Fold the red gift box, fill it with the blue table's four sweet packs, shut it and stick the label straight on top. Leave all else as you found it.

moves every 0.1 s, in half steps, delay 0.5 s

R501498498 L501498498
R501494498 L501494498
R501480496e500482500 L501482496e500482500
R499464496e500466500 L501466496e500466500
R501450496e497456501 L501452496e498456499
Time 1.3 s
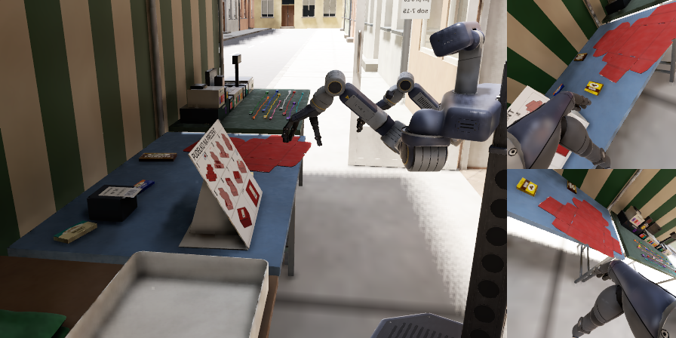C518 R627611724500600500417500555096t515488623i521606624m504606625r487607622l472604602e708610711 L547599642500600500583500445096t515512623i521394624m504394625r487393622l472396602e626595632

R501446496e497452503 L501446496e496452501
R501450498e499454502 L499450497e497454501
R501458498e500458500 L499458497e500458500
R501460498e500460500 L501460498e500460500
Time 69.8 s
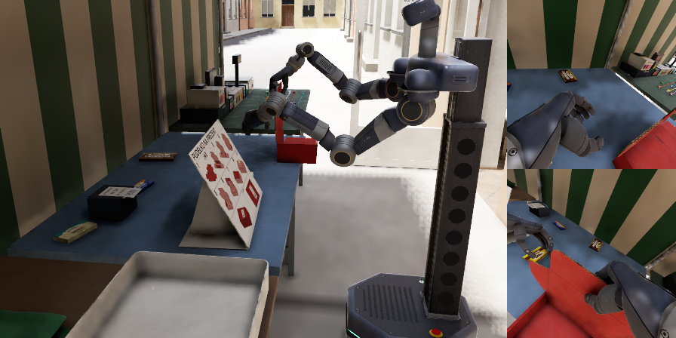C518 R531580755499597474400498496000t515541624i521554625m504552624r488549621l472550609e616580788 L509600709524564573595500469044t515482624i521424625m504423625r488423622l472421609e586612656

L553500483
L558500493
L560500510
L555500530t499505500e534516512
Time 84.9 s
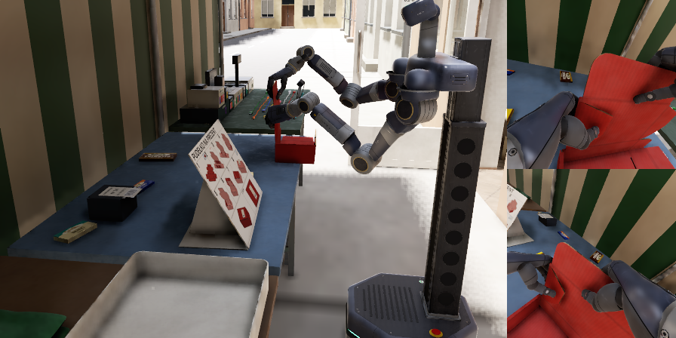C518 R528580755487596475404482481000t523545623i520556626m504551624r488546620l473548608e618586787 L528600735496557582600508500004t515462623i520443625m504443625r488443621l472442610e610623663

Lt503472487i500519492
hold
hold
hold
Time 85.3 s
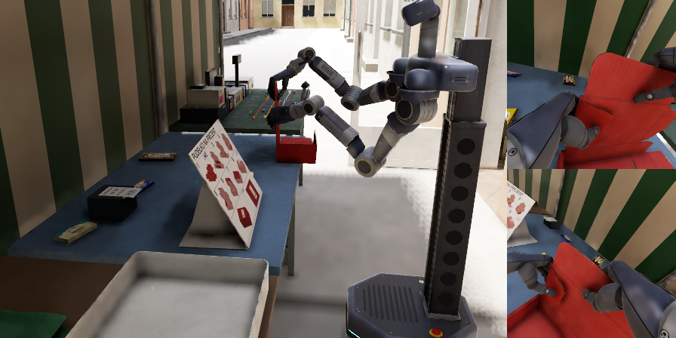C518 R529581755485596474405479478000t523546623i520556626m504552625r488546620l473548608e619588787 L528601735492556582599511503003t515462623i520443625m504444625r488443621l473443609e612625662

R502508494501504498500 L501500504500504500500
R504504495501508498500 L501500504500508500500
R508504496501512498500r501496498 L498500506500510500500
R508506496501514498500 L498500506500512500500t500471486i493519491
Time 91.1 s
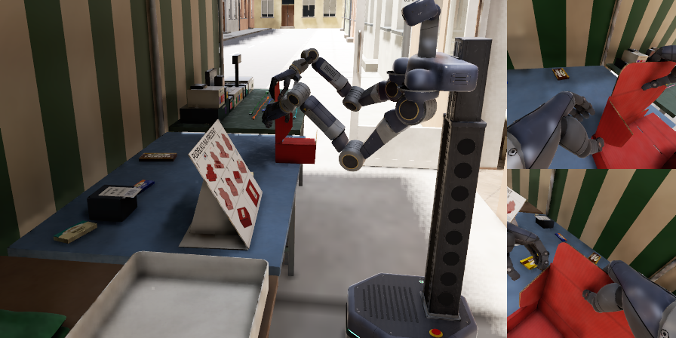C518 R530581755483595475403479485000t522545622i519556626m504552625r488547620l473548608e621588788 L529596715521569569595501470047t515484624i521423625m504422625r488422622l473420609e595618659

L503500499
hold
Rt494523488
R501498498500500500500
hold
R501500498
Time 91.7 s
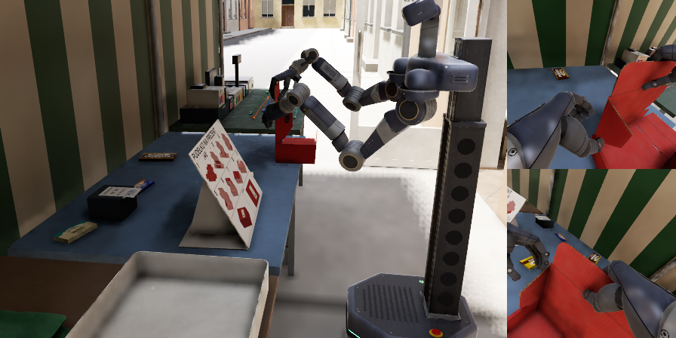C518 R530581755483595475403479485000t522545622i519556626m504552625r488547620l473548608e621588788 L529597715521569569595501470047t515484624i521423625m504422625r488422622l473420609e595618659

Ri501477489r500499500
hold
Rt496515494i501486495m500498499 L503492491497500501500t500499500i500501500m500502500r500505500l500504500
Rt499503499i499497499m500499500 L505478474489498502500t500492499i500504500
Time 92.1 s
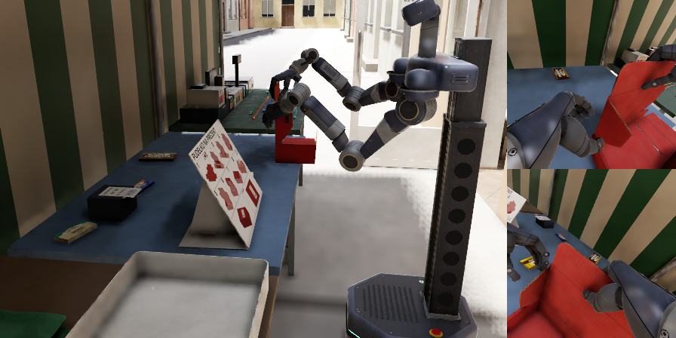C518 R530581755483595474403479485000t522546622i518556626m504550625r489543618l473548608e621588788 L529597716522569569595500470047t515484624i521423625m504422625r488422622l473420609e595618659

Rt499499500i498501500m500501500r500501500l500501500 L507464456482498504500t500498500i500501500r500501500l500501500
Rt499498500i499502500m500503500r500503500l500503500 L509452444476498507500t500495500i500503500m500502500r500501500l500501500
R501498498501502496500t498497500i499503500m500504500r500504500l499504500 L508446441474498508500t501484497i500509499m500506499
R502490501501506490500t497493500i500505499m500508500r499510501l499508500 L505438449474498508500t500499500i500501500m500501500
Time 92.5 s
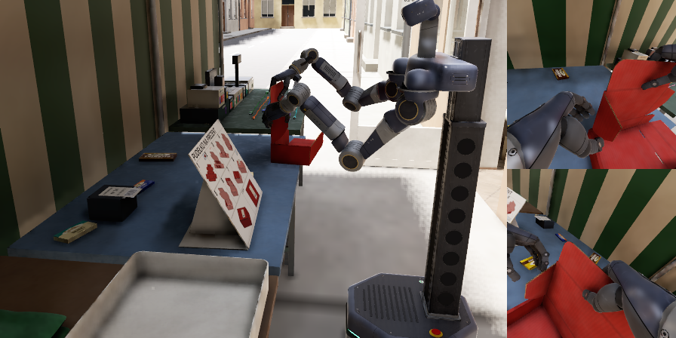C518 R530581755483595475403479485000t523545623i520557626m504550625r488543618l473548608e621588788 L529597715522570569595500470047t515484624i521423625m504422625r488422622l473420609e595618659

R501478504499508485500t495481501i501513499m500511499r499521503l499516501 L499430461474498508500i500499500m500501500
R500466506498510480500t495475501i501517499m500520500r500524503l499522502 L488424481474500508500
R502458507498510480500t496472501i502522500m500522501r500524502l500525502 L480420497476504507500i500499500
R502460507498510482500t497473500i501524500m500524501r500525502l499527498 L480420503478504507500
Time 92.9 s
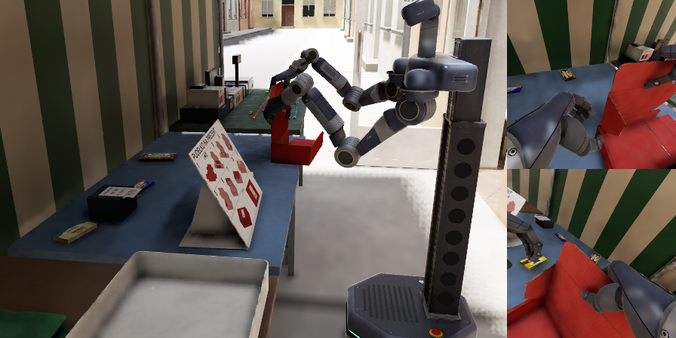C518 R530581755484596475403480486000t523543623i518560626m504553625r488546618l473551608e621588788 L530587704516581556596500472033t515475624i521428625m504426625r488426622l473424609e588611659

R501470504498508487500t498473500i501524500m500525501r500530500l500521495 L482422504480502508500t500501500
R502484501500504494500t499480499i501516499m500523500r500520500l501515494 L482428502481502506500
Rt500488499i501508499m500516499r500513499 L485444501485502505500
Rt500496499i500503499r500508499l500507497 L494472500
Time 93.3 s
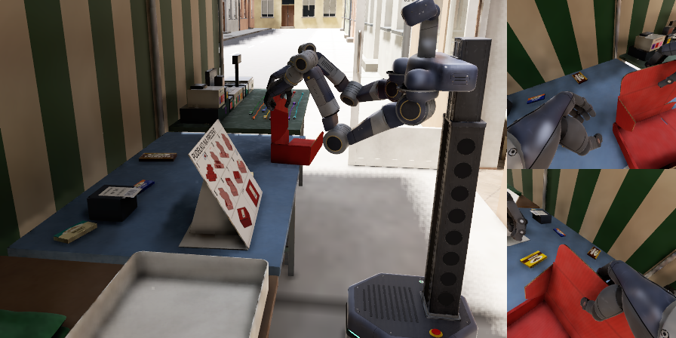C518 R530575757495597475400493493044t517517624i519579625m504574625r488573621l472576611e616577788 L528571699512591539596500471036t515478624i521427625m504427625r488426622l473424609e577595661

Rl499506497 L501492498
Ri500503499l499506497 L501500496500500500500
hold
L503498499
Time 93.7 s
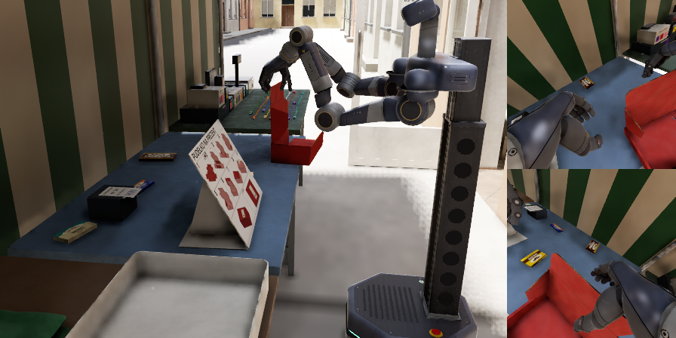C518 R530571758501597474400500497096t515490624i521602625m504601626r487600622l473596607e614572787 L524557699509596526595500470037t515479624i521427625m504427625r488426622l473424609e572577661

hold
Ri500501500
Rt500495498i500507497m500503498r500501500
Rt498487494i500514493m500511494r500507496l500504498
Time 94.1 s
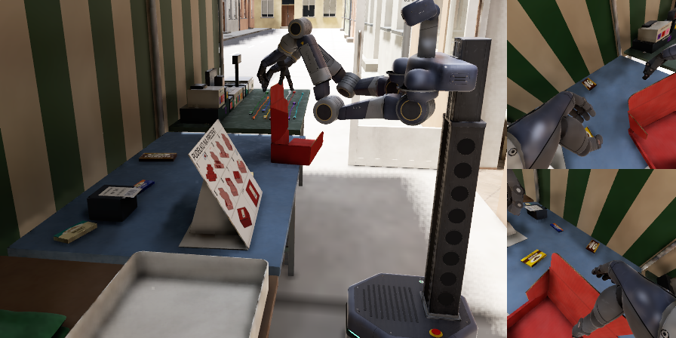C518 R530571758500597474400500497096t515488623i521605624m504606625r487607621l472604603e614572787 L523556699508597524595500470037t515479624i521427625m504427625r488426622l473424609e572576661

Rt499481489i500519488m500515491r500513492l499509494
Rt500482487i500518487m500519486r500515490l498517486
Rt500489489i500512489r500515488l498517484
Rt501495494i500506493m500508493
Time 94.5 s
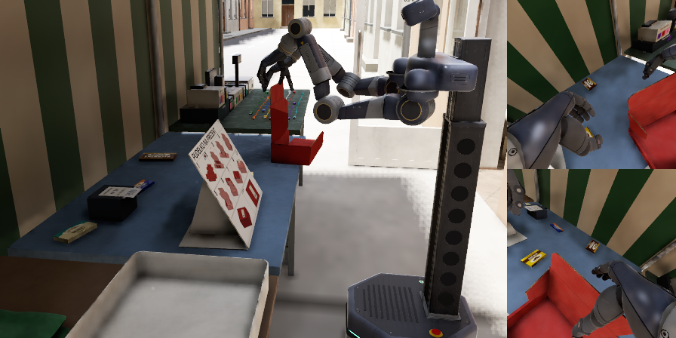C518 R530571758500597474400500497096t515487623i521607624m504607625r487607621l472604602e614572787 L523555699508597525595500470037t515479624i521427625m504427625r488426622l473424609e572575661

Rr500507494l499505494
hold
B500498500
B502491501
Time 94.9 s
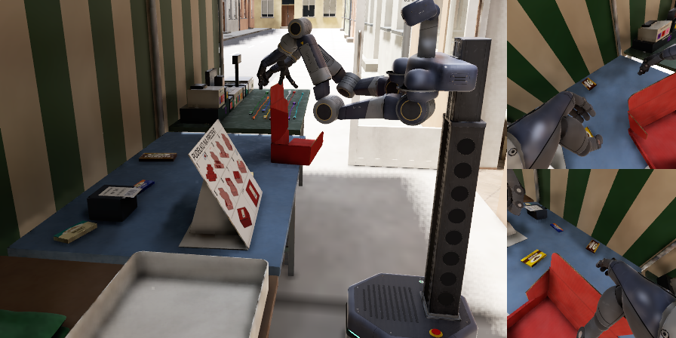C518 R530571758500597474400500497096t514465608i521628609m504628610r487626608l470622587e614572787 L523555699508597525595500470037t515479624i521427625m504427625r488426622l473424609e572575661

R503498499 B504481504
B506470506
B508459507
B510451508
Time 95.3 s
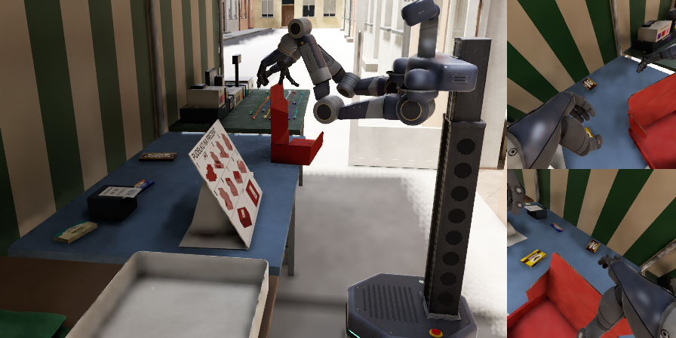C518 R530571758500597474400500497096t515464607i521629607m504630608r487631604l469625583e614572787 L523555700508597525595500470037t515479624i521427625m504427625r488426622l473424609e572575661

B511446509
B511443509
B511442510
B511444510
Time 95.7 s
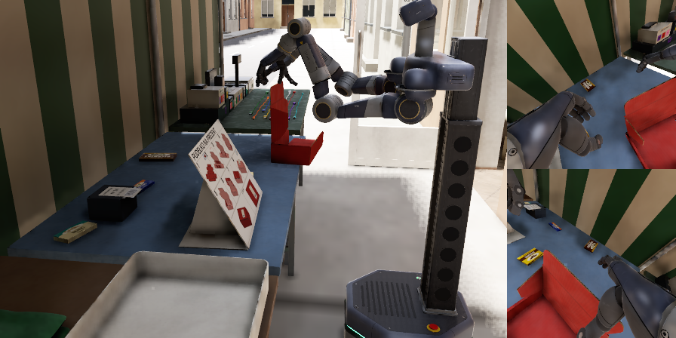C518 R529571768501597475400500495096t515464607i521629607m504630608r487631604l469625583e611572799 L522555709507597525596500471037t515479624i521427625m504427625r488426622l473424609e572575672

B510448509
B509454508
B508461507
B506471505
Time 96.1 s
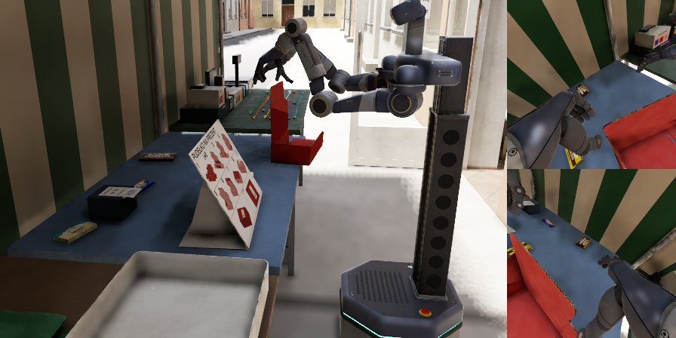C518 R525571793502597474400500492096t515464607i521629607m504630608r487631604l469625583e607572823 L520555734506597525597500474037t515479624i521427625m504427625r488426622l473424609e571575695

L503500492 B504482503
hold
hold
L503498492
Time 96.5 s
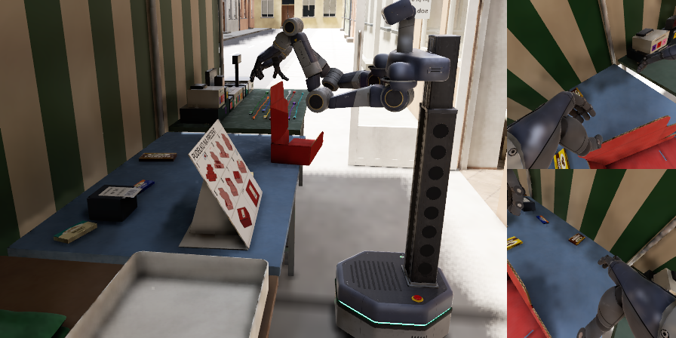C518 R522571810502597474401500489096t515464607i521629607m504630608r487631604l469625583e603572843 L518555751506597525597500477037t515479624i521427625m504427625r488426622l473424609e570576714

hold
hold
hold
hold
